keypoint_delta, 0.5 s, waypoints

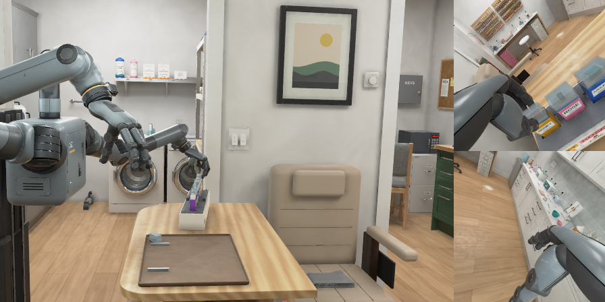R -222 164 1044, 0 100 1, 86 0 -51, 96, tips 17 -13 122, 29 106 123, 6 107 125, -18 107 121. L -118 410 2236, 7 100 3, -100 7 3, 17, tips 15 -29 123, 25 -63 125, 6 -63 124, -14 -43 57. Base. Camera 1424, 0 13 99, 100 -3 0

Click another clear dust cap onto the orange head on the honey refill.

R500500500t500500500 L500525500515500499485502500t505463483i498519493m500518491r500500500 B500500500
